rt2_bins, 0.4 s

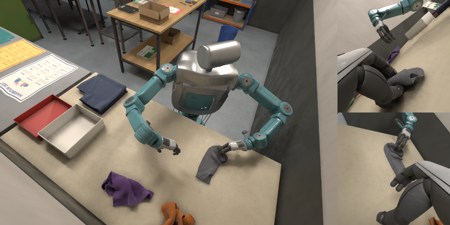R 580 -189 917, 0 0 -100, -7 100 0, 59, tips 15 10 124, 21 84 125, 4 84 125. L 505 136 821, 18 -53 -83, -27 78 -56, 7, tips 17 -39 122, 21 -61 125, 4 -62 125. Base. Camera 928 -207 1684, -62 0 -79, -9 99 7

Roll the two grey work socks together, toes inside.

0 128 128 128 128 128 128 97 128 128 128 128 128 128 128 128 128 128 128 126 128 128 128 255 128 127 128 128 129 127 128 129 127 128 128 128
